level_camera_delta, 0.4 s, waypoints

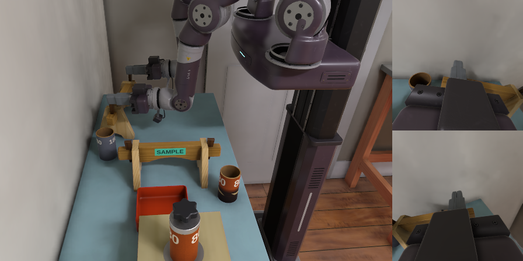R -225 487 1106, -99 11 7, 8 8 99, 0. L -242 487 880, -99 10 10, 9 -9 99, 0. Base. Camera 644, 2 56 83, 100 -4 0

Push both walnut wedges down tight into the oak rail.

R503508500501500497505 L503509499500500497501 B500500500
